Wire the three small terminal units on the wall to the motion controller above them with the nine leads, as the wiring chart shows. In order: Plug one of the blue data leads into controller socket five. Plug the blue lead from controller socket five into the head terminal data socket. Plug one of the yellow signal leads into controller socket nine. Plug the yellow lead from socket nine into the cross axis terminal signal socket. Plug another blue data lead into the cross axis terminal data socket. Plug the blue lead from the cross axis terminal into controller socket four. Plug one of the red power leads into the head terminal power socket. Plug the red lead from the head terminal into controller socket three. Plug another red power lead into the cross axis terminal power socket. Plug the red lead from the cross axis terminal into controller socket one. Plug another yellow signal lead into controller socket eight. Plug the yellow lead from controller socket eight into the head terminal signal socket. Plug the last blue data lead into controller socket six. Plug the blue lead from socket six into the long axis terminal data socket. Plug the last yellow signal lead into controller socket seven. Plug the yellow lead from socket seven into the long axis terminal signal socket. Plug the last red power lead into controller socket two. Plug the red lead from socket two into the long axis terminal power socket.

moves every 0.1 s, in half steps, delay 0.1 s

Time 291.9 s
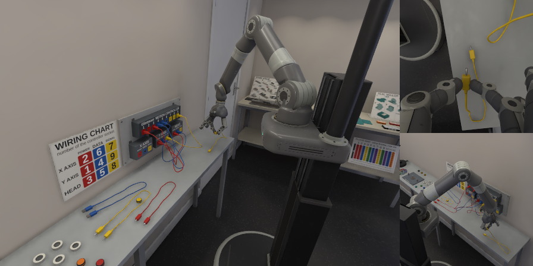C524 R535633572495600495423499564010t500482676i530604673m500515678r470599675e570483529

R495378542494544506500
R493378537494542506500
R488376532493542508500
R486376525493540508500e525464460
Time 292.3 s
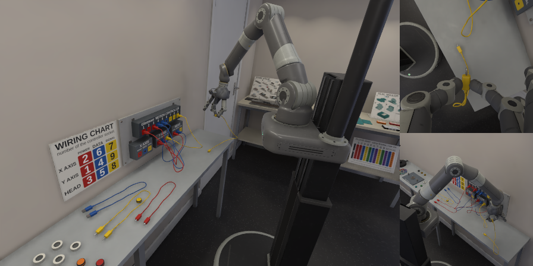C524 R534606581487599493448499586010t500482676i530604673m500515678r470598675e577472520

R483374520495536509500
R481374515496534507500
R476374509496534507500
R477376507498534508500
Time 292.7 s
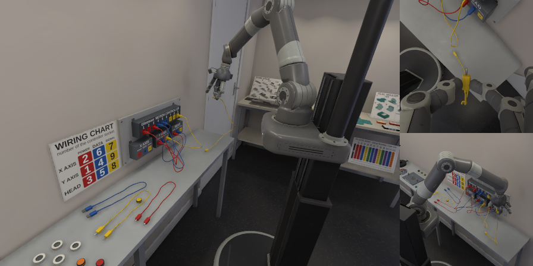C524 R530578585479598495475499597010t500482676i530604673m500515678r470598675e581464509

R479376508498534508500
R478376510500534508500
R475380513500534508500
R473400532500536508500
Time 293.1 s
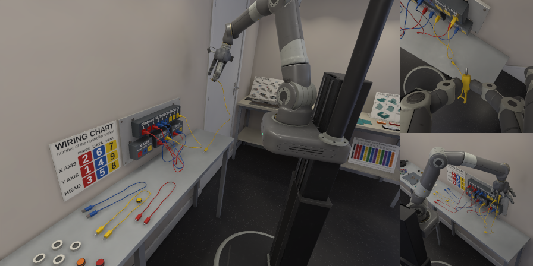C524 R525550587472596501502499600010t500482676i530604673m500515678r470598675e583458499

R473424554500538508500
R475458574502534507500
R478490579502530507500
R479516567502526507500
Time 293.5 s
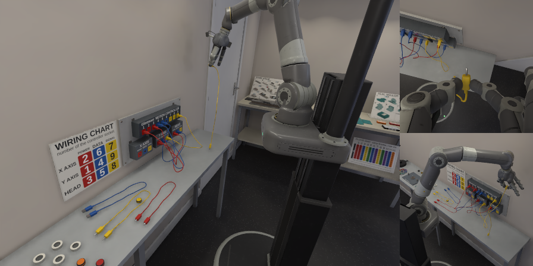C524 R520532596468594509527500596010t500482676i530604673m500515678r470598675e581460501

R482532551505522506500
R487546523503512503500
R490556497501504503500
R490562478499504504500
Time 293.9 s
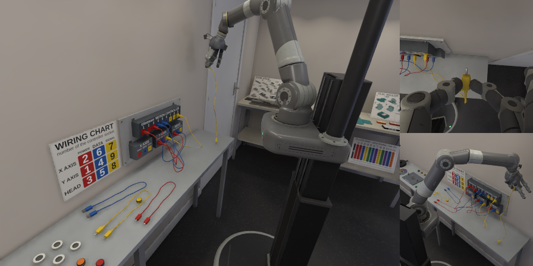C524 R516538609467593516544500590010t500482676i530604673m500515678r470598675e577464508

R485562466494504505500e506494494
R478562449489506507500
R473562437486508510500
R468562427484510512500
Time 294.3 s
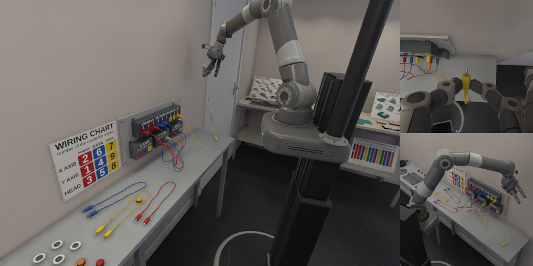C524 R512552602464592513548506588010t500482676i530604673m500515678r470598675e577463506

R467560425481512513500
R464560426481512515500
R463562432483512516500
R458562445486510512500
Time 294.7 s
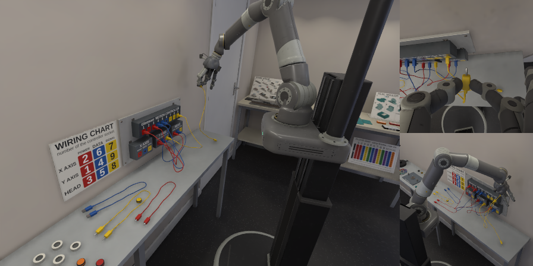C524 R504565586455589504553523581010t500482676i530604673m500515678r470598675e577462504

R450558459486508510500
R445554481489506507500
R442550499494504506500
R444542512
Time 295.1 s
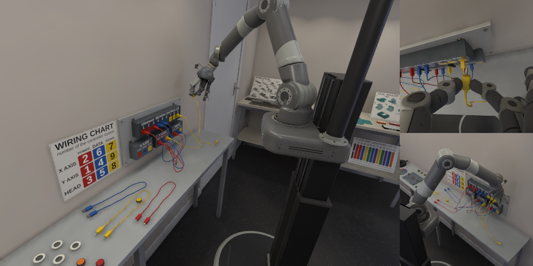C524 R493578577449586498556535575010t500482676i530604673m500515678r470598675e574465508

R448534519
R451528522
R457526522
R467520517
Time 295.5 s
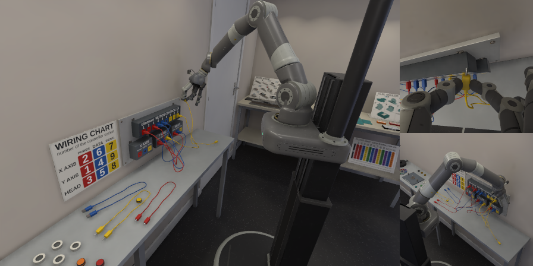C524 R481587580447585498556537574010t500482676i530604673m500515678r470598675e566473516

R479512512
R490504505
hold
hold
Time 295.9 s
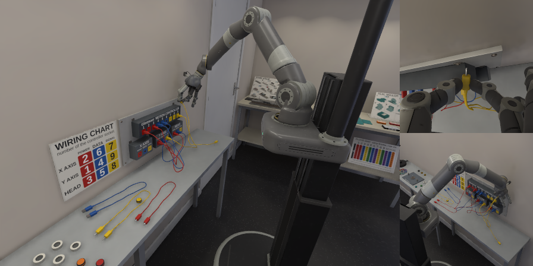C524 R476590583447585498556537574010t500482676i530604673m500515678r470598675e562477519

hold
hold
hold
hold
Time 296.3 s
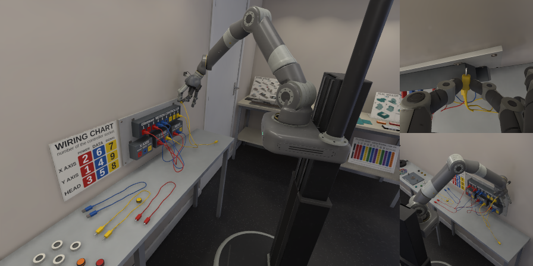C524 R476590583447585498556537574010t500482676i530604673m500515678r470598675e562477519

hold
hold
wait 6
R497508497497502501500
R495516494497504501500
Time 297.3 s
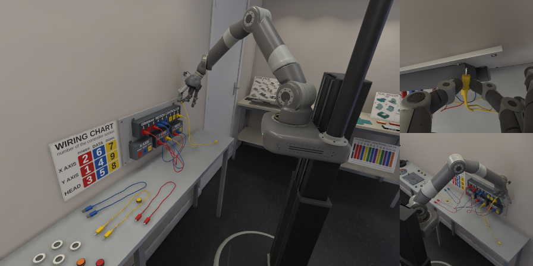C524 R476590583447585498556537574010t500482676i530604673m500515678r470598675e562477519

R495516494500504500500t500507497i500501499m500490496
R495510494t500506498
R496506499
R495506503i500498501m500491497e501506509
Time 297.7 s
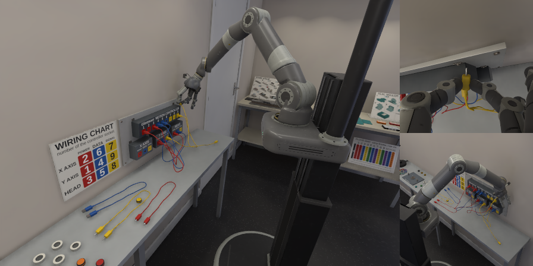C524 R475593582447585499558538572010t500482676i530604673m500515678r470598675e561478519

R493506502i500497502
R493508502i500496502
R494508500505502506500
R496508499507504511500
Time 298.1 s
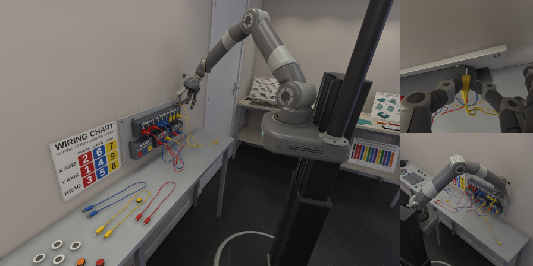C524 R473594583447584499558538572010t500482676i530602674m500515678r470598675e561479520

R501506496512508516500i500498500
R502506494514510521500
R501506496516512522500i500497501
R501506498514510517500i500496502e564510537
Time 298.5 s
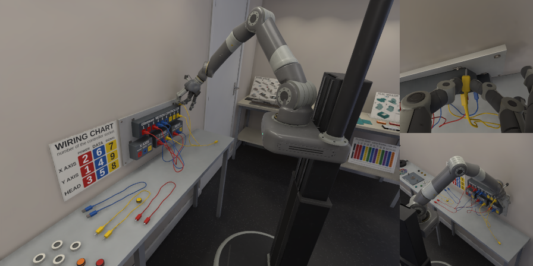C524 R473595582437577509557538573010t500482676i530598675m500515678r470598675e569477523

R503506497509506511500
R500512494506504508500
R498518493504504508500
R501508496506504508500
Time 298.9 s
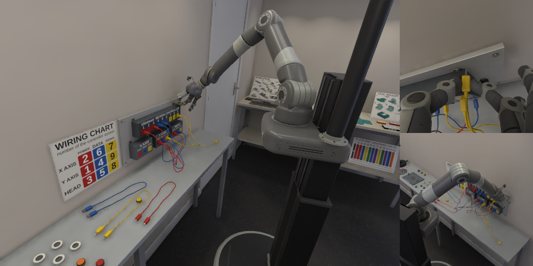C524 R473596582431570519558537572010t500482676i530595676m500515678r470598675e583481531

R503506497506502508500
R501508496506502508500
R498502499507504511500
R500502500508506513500
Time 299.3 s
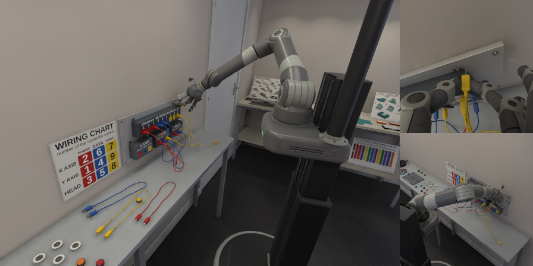C524 R473597582428565524558537573010t500481676i530594677m500515678r470598675e604499546

R500502500512508516500
R500502500513510519500e558628529
R498504499514510521500e547622519
R497508497518512524500e538630512
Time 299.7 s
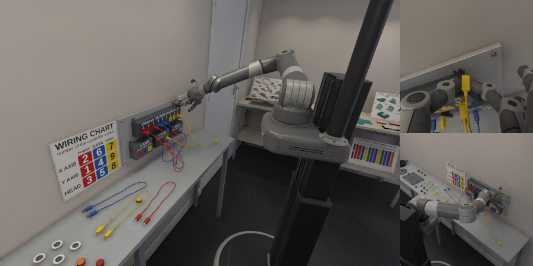C524 R473596582423555533558537573010t500481676i530594677m500515678r470598675e618523553

R499508497521514527500e534644506
R499504497518512524500e520610498
hold
hold
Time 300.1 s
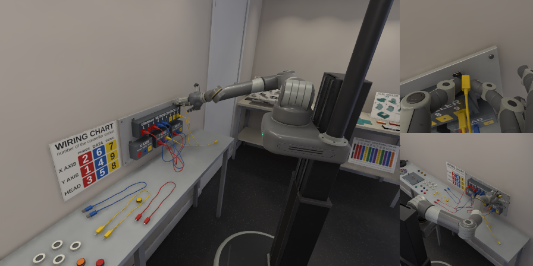C524 R473597582419536546558537573010t500481676i530594677m500515678r470598675e625548554

hold
hold
hold
hold
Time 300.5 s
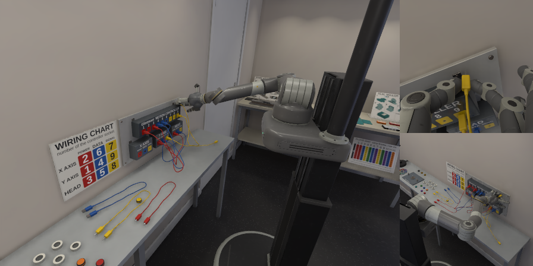C524 R473597582419534547558538572010t500481676i530594677m500515678r470598675e625549554

hold
R510494495t500509497i500503498m500487495r500502498
R521486488t500518492i500507496m500473486r500504497
R537480474504498495500t500528486i500506497m500459475r500503498
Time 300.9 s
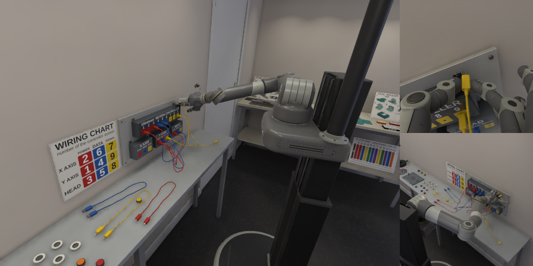C524 R474597581419534547558538572010t500482676i530594676m500515678r470598675e626549554

R552482462510496487500t500530484i500502499m500456472r500499500
R555496444520494475500i500498501m500456472r500496502
R553512431528490465500i500496502r500495502
R536526432532490458500i500496502r500496502e460412500
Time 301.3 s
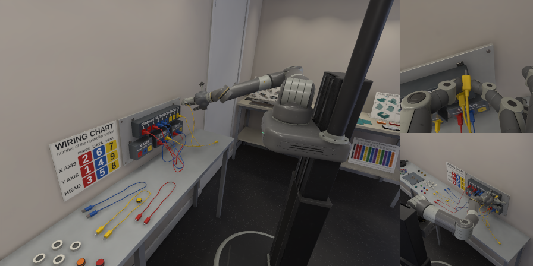C524 R484594572421539548559525577008t500484675i530599674m500515677r470599674e632537552

R515536440535492456500
R488546450534494458500
R468552463531496460500
R454550479527498468500
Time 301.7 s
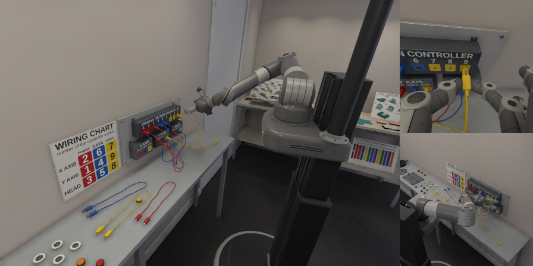C524 R488602559432549554555487582008t500484675i530596676m500515677r470596676e617523554

R450546493519498479500
R461534505508500488500
R474520509e466516500
R488508505e491512501
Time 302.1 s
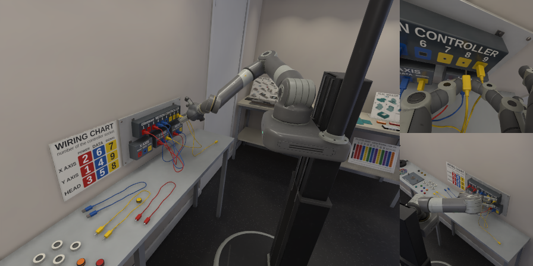C524 R479612557439552560550466580008t500484675i530595676m500515677r470595676e594523555

hold
hold
hold
hold
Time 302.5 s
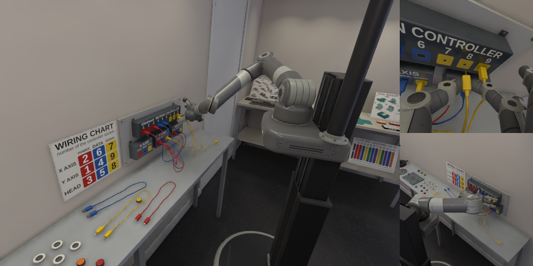C524 R477613558440553560550466580008t500484675i530595676m500515677r470595676e593525556

hold
hold
R497500501502500501500
R493502502503498503500
R491504503
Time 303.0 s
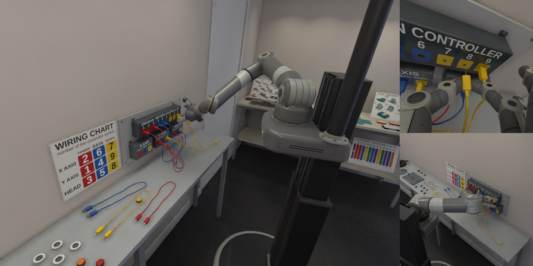C524 R477613558440552560550466579008t500484675i530595676m500515677r470595676e593525556

R490502505501500503500
R491502503501500503500
R491502503502498501500
R490502505
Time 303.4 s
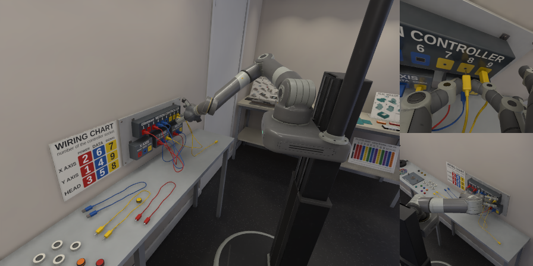C524 R475613559438550561550466579008t500484675i530595676m500515677r470595676e592527556

R490500505
R492500504
R490500505
R487500507
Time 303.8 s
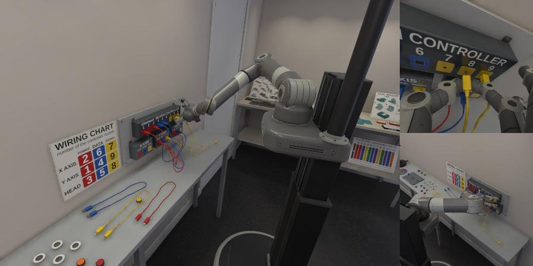C524 R473614560438550560549465580008t500484675i530595676m500515677r470595676e591527556

R487500507
R487500507
R485500508
R482500509
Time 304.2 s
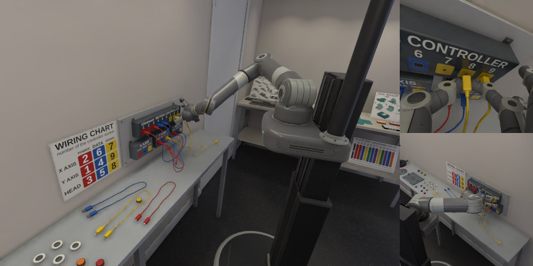C524 R472614561438550561550465580008t500484675i530595676m500515677r470595676e590527556

R480498511
R480500511
R482500511
hold
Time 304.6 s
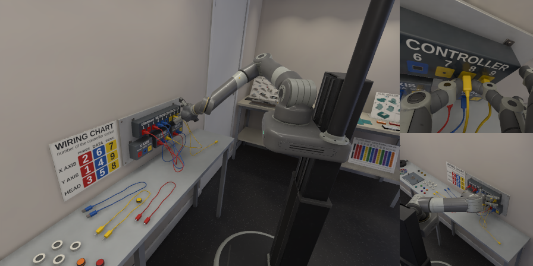C524 R471614561438550561550465580008t500484674i530596676m500515677r470595676e589527555

R495504503500500500500
R497502503
R495502503
hold
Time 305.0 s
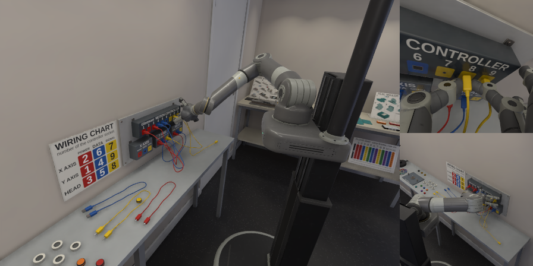C524 R471614561438550561550465579008t500484674i530596676m500515677r470595676e589527555

hold
hold
R495500503501500503500
hold
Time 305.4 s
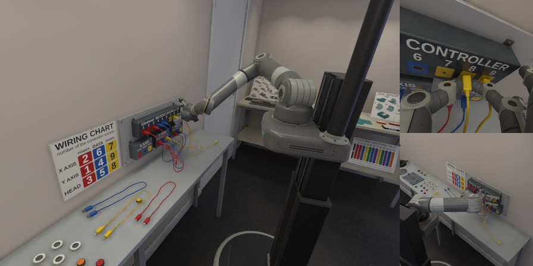C524 R471614561438550561550465579008t500484674i530596676m500515677r470595676e589527555

hold
R496500501t500522490m500465481r500499500
Rt500508497m500487495r500499500
Rt500499500m500501500r500501500
R495500503t500498500m500501500r500501500
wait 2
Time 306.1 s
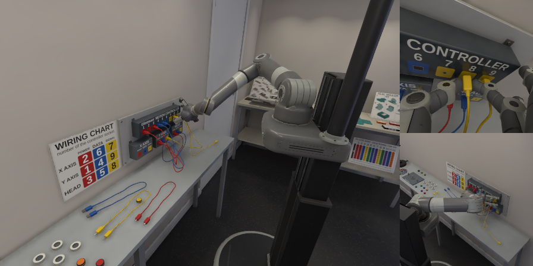C524 R471614561438549561550465579012t500483674i530596676m500518678r470596676e589527556

R497498501
R506488494t500499500
R521478481499500497500t500499500m500500499
R544476468496502492500t500499500
R563478459493504489500t500499500e528456492
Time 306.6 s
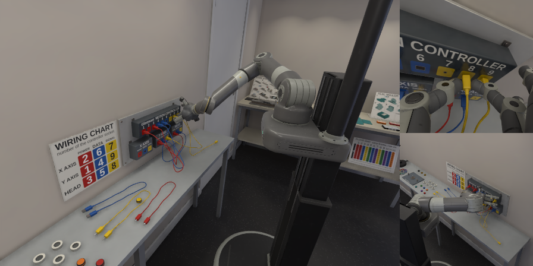C524 R472611559438550561550465579014t500481675i530595676m500518678r470596676e590524555

R579482454490508484500i500511494m500502500r500511494e531448489
R590486453488512479500t500497501i500519489m500503501r500517491e525436481
R595492471482524478500t500497501i500520488m500503501r500523486e518434476
R593502498477538478500t500497501i500518488r500516489e510438476
